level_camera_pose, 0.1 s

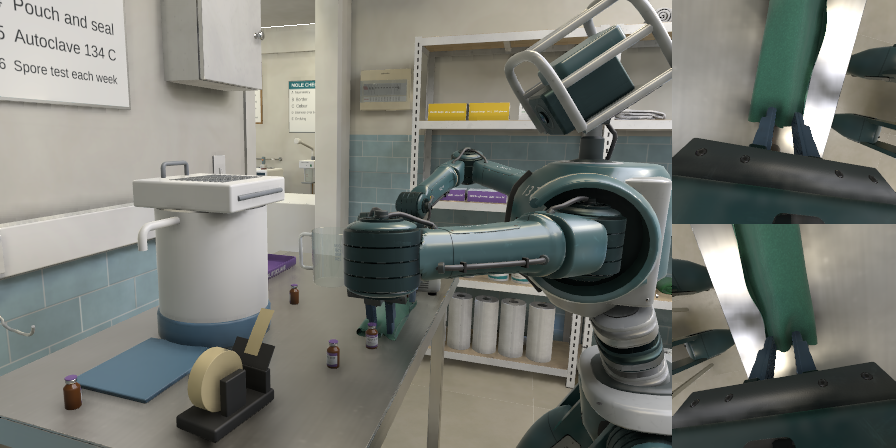R 161 355 1088, -8 98 -19, -93 0 37, 24. L 91 355 907, 11 95 29, 93 0 -37, 24. Base. Camera 379, 0 17 99, 100 -1 0
R540589522492598481407500537024 L523589477511595529593500463024 B500500500

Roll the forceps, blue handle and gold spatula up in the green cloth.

R540592522492598481407500537014 L523592477511595528593500463016
